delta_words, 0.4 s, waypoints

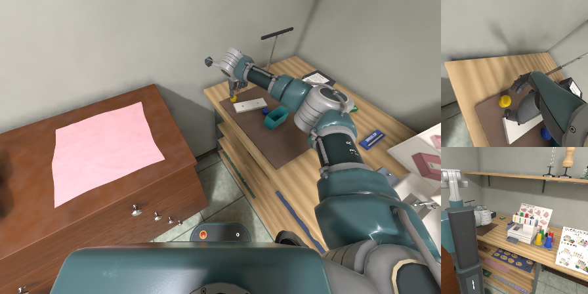R 68 481 606, 0 100 0, 42 0 91, 47, tips 15 15 124, 24 77 125, 6 77 126, -9 40 65, -21 39 60. Base. Head 0 59. Camera 542, 0 86 51, 100 0 0

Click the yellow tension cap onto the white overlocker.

R left 2 down 27 away 4 tipaway 0 close 15t500507500i500492500m500490500r500500500l500500500 B500500500
